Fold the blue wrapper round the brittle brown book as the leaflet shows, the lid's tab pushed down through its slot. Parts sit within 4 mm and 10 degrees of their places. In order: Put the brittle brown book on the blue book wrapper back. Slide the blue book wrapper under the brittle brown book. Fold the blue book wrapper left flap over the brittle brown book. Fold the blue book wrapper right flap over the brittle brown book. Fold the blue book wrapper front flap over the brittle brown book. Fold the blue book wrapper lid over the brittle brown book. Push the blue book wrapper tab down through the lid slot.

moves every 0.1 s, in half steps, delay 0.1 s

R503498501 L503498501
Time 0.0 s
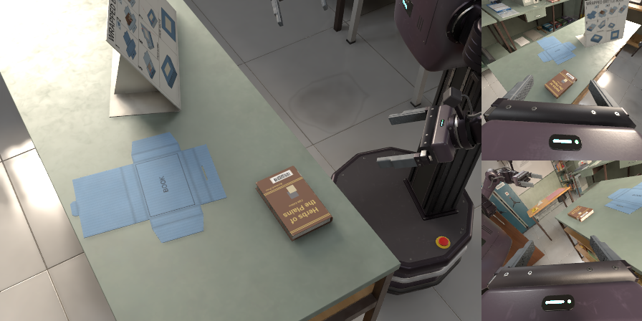C552 R537754562514526405408538497110e591753667 L567731438418550527534505594110e692719451

B503501505
R503500501 B510505516
B519510532
B527514546
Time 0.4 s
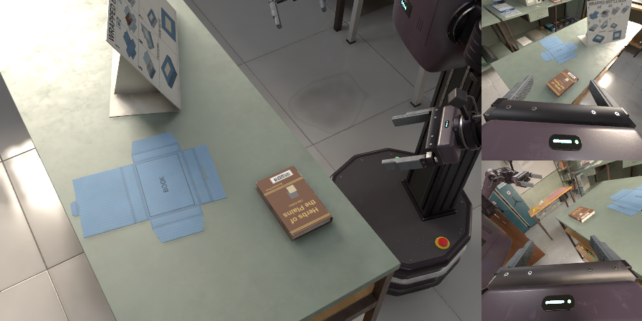C552 R534754555519526405408538492110e582753662 L570730433416550522529506596110e693719451

B533518558
B537521565
B539521567
L504500499 B538521566
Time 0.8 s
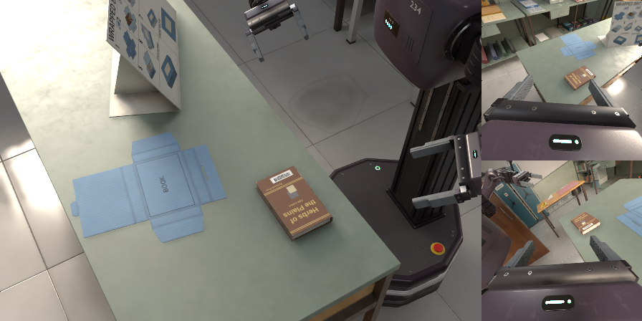C552 R521754522537526411411538475110e548753638 L580731409414550506510505599110e698719452

B535519561
B529516552
B522512540
B514507524
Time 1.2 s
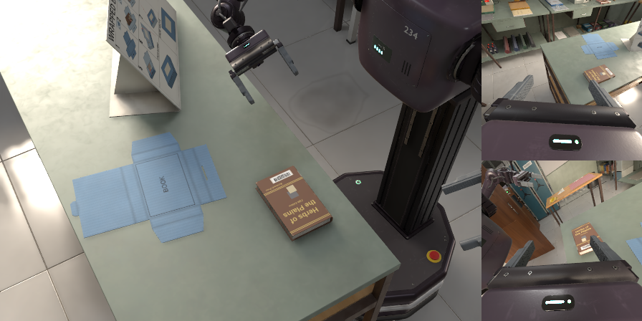C552 R516754493551526418416538460110e524753612 L592731391414550492494505600110e703719454

B506502509
hold
hold
hold
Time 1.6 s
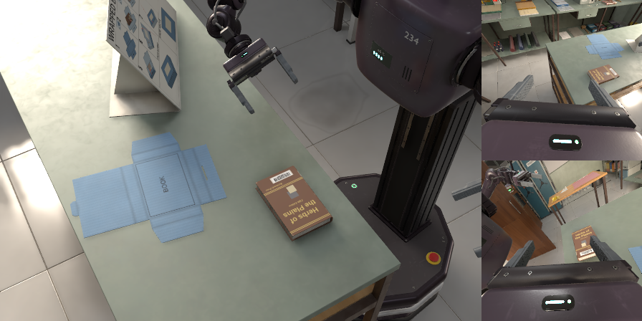C552 R516754492552526419417538459110e522753610 L594731391414550491492505600110e703719454

hold
hold
hold
hold
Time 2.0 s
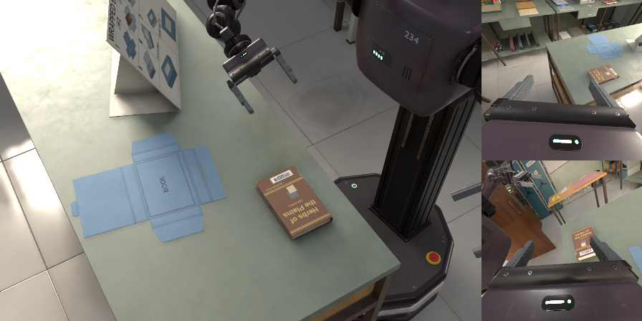C552 R515754491552526419417538459110e522753610 L594731390414550491492505600110e703719453

R500500500500502500460 L497500503500500500460
R486506486504510501460 L473512501501496497460
R474514469510518503460 L447526500502494495460
R466520457514524504460 L430534501502492493500
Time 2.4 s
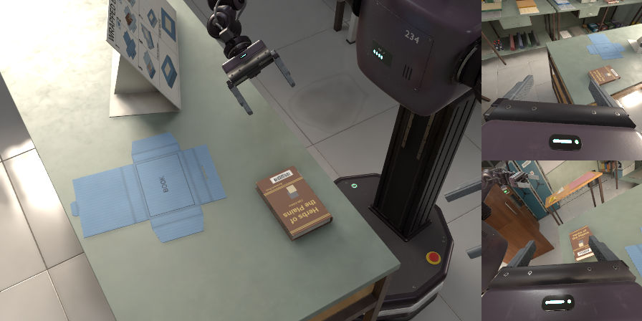C552 R513756488546530416414539467090e520753609 L588734390415552489490504599110e702717448

R464522453517530505460 L425538503504490492500
R466522457517532505460 L426540507504490492460
R471522461517530505460 L429540510502490493460
R475524464518530504460 L434540513502490493460
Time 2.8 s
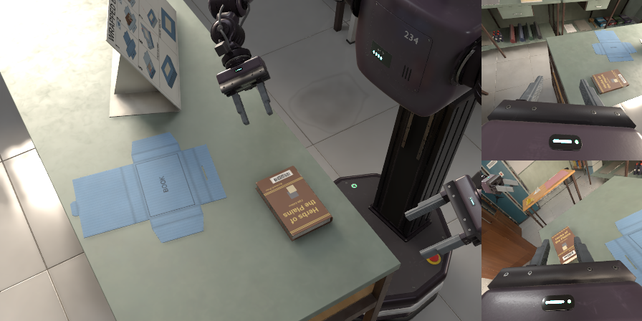C552 R505761477526542413408539491033e515752605 L571743391419557485483502599057e695715431

R478522468518532504467 L438540516504490492460
R481522471517532505500 L441540519504490492460
R485522476517530505500 L444538522502490493472
R491522480517530505500 L449538524502490493500
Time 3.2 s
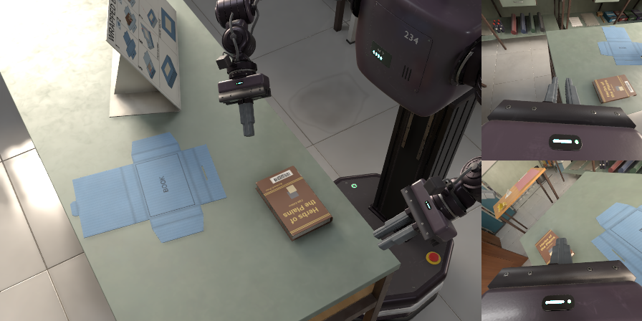C552 R500767470504554416408535518000e510754598 L557752394424562481476501597000e684715415

R495522480517532505500 L452540528503490490500
R498522484517530505500 L458540530503490490500
R502522489517530505500 L461540533504490492500
R506522494518530504500 L464540536504490492500
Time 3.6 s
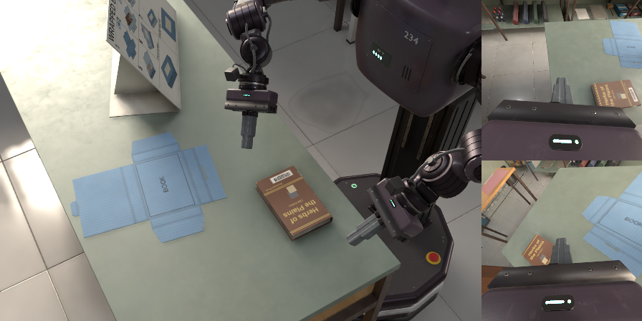C552 R500772466483564425414528543000e504758586 L547762400430568477469500595000e668718401

R509520495518530504500e464506417 L469538539502490493500
R509518497515524505500e467492425 L476530534502492493500
R514512497510518505500e466474440 L483524529502494495500e443508478
R516508498510516503500e452434449 L487520528502494495500
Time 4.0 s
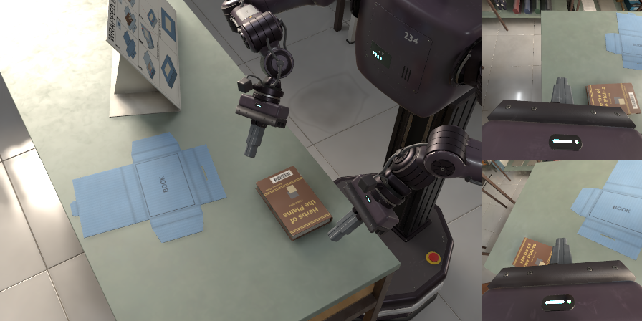C552 R502776465468571437423520561000e497756570 L541769407435572474463500593000e654722394

R518508502509516501500e445398452 L490520527501494496500
R514510504509516501500e448382450 L492520526501496496500
R515512505509516501500e460380442 L492520526503496497500
R515510505511514500500e478378431 L492518524503496497500
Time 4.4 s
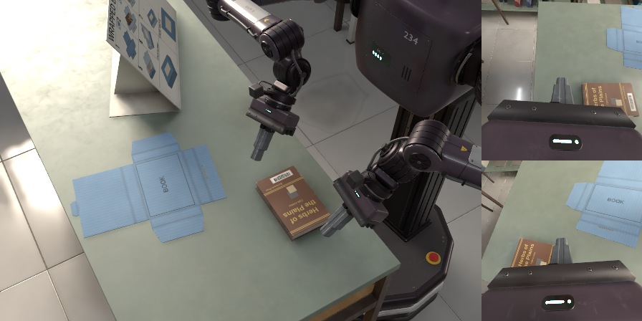C552 R505779465460574446431514571000e487732558 L538774413438574473459500591000e644724392

R518512508511516500500e492370418 L493520528501494496500
R521514512513520502500e514358397 L492524537502494495500
R522516515514524504500e539362382 L493528545502494495500
R523514517514526504500e557390384 L497532546502492493500e419498499
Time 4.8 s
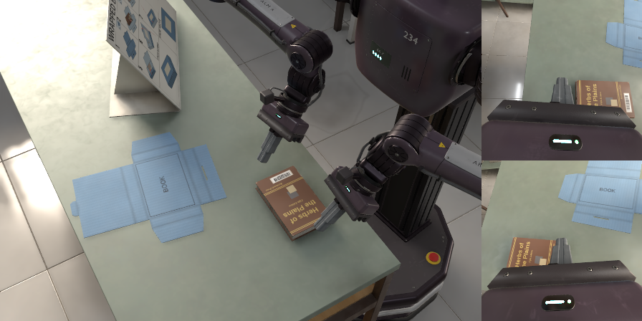C552 R509782467452577459442507581000e490702536 L536780420442577472455500589000e631726390

R527512516514524504500e563422401 L497528546502492493500e422484502
R519508512509516501500e544458438 L498516530e448488504
L500504513
hold
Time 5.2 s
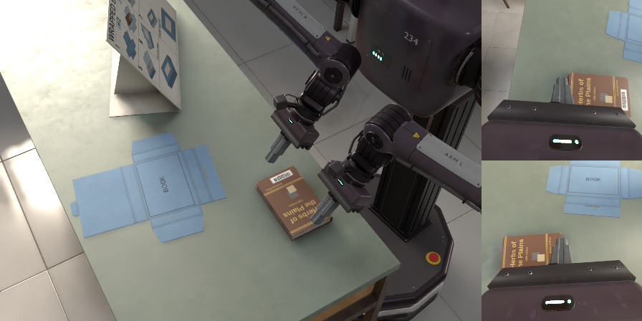C552 R513784469446579470452500588000e499691522 L536784426446579470452500588000e620724391

R501498502500500500500
hold
hold
hold
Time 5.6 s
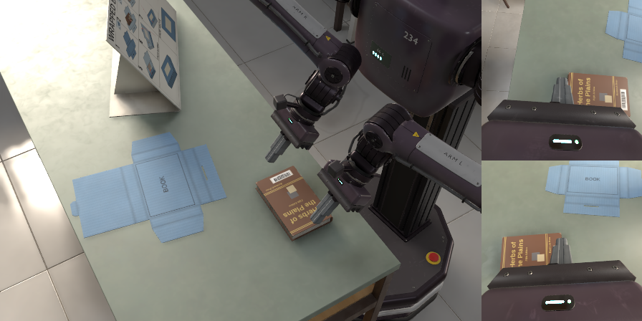C552 R513784468446579471452500588000e499691522 L536784426446579470452500588000e620724391

R501500504 L501498504
R502498506 L502498506
hold
hold
hold
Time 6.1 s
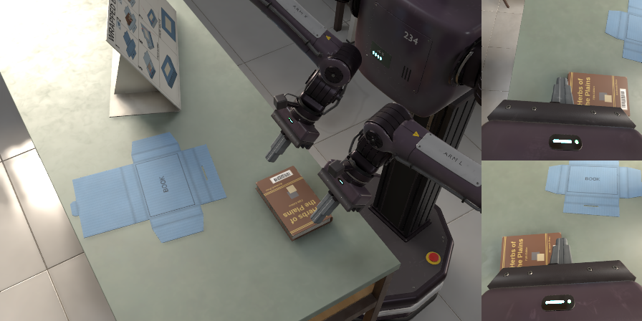C552 R513784469446579471452500588000e499691522 L536784426446579470452500588000e620724391

R505532513e509498484 L503530509e498500501
R506562523e521496465 L505560515e497510499
R503564520e526500461 L506562511e504522501
R502554512500502500500e525502463 L505554507
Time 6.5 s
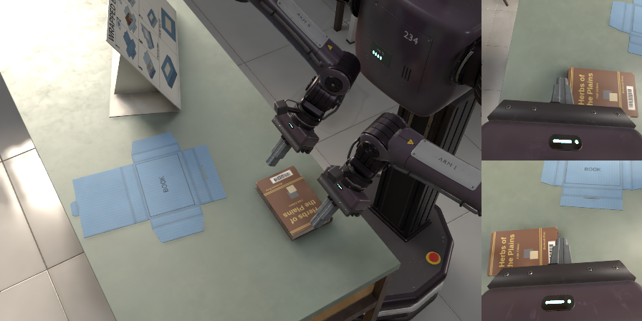C552 R513794472446579471452500588000e503690516 L537794428446579470452500588000e619726391

R502544506e524504466 L502544506
R503536501e512510474 L500536506
R504520499 L499520509
R505506496 L497504510
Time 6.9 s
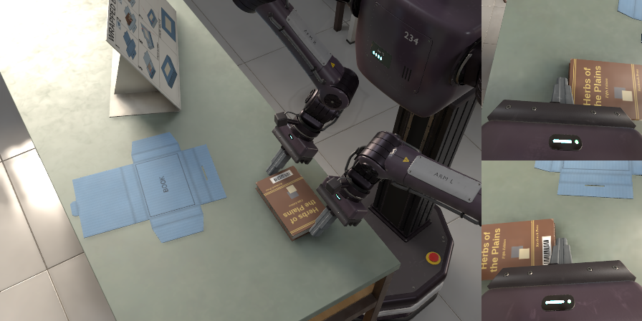C552 R514802472446579471453500588000e507692510 L537802429446579470452500588000e620730391

R506498494 L494498513
R506498494 L496498512
L498498511
R504496494 L498494511502502499500
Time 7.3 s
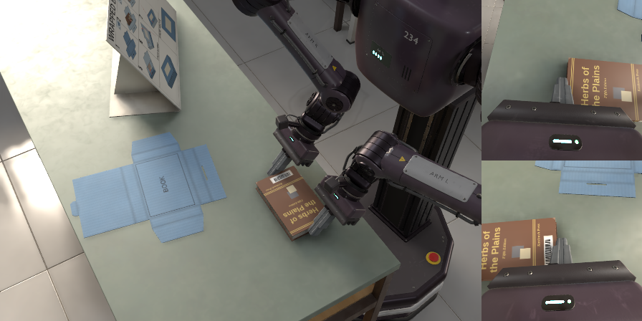C552 R514802471445579472453499588000e507692509 L536802429446579469452501588000e618730392

R505480496 L498478511
R505460496 L498460511
R505452496 L498452511
R505454496e508458523 L498452511e487470498
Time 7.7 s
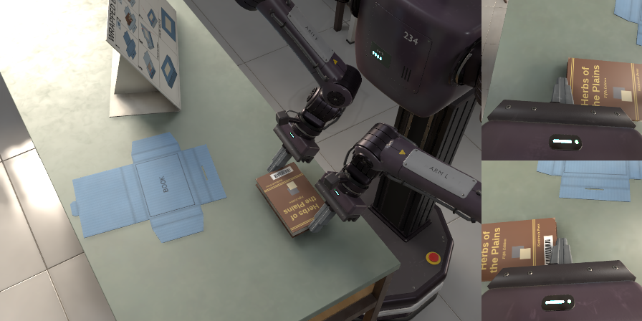C552 R514796471445579472453499589000e507688512 L536796429447579470452501588000e617728392

R505470496e511466513 L498468511e489474500
hold
hold
hold
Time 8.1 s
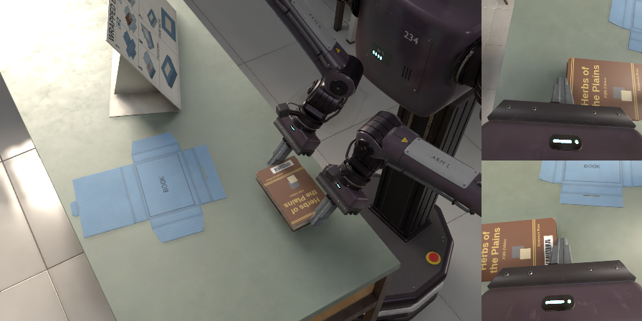C552 R514793471445579472453499588000e509683513 L536793430447579470452501588000e615724391

hold
R507496495
R499496498 L491494512
R472496504496500499500 L459494517501504502500
R440496511496502499500 L425496522501506502500
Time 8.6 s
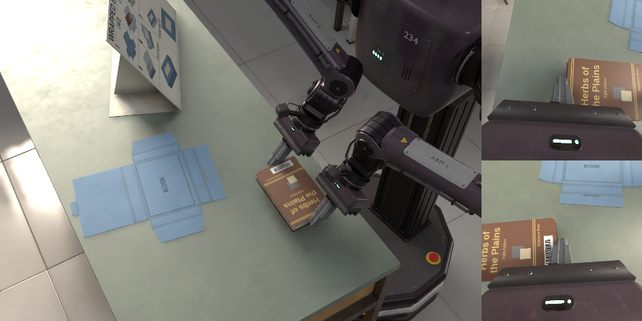C552 R513793471445579472453499588000e507683516 L535793430447579470452501588000e612725392

R417496517497504499500 L402496529503506501500
R409496520497506499500e449512590 L392494532503508501500
R409494518497506499500e440538606 L392494532501508502500
R411494517497504499500e441558614 L394492531501508504500
